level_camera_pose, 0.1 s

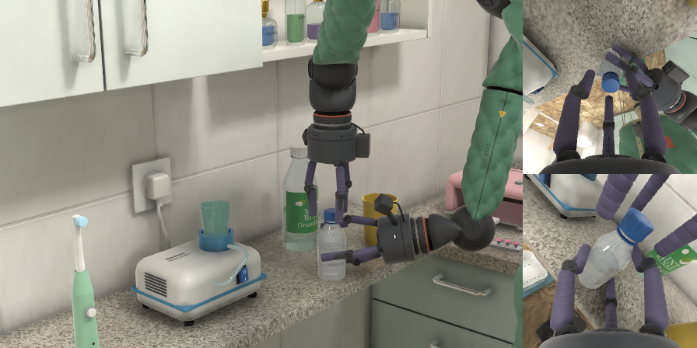R 110 483 1296, -97 19 18, -9 -88 47, 63. L 113 411 1286, 0 100 0, 68 0 73, 52. Camera 1463, 0 26 97, 100 2 0
R527621574403519518491412547063 L528603571500600500568500573052

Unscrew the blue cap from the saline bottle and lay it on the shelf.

R528621574403519518491412547053 L528603571500600500568500573012
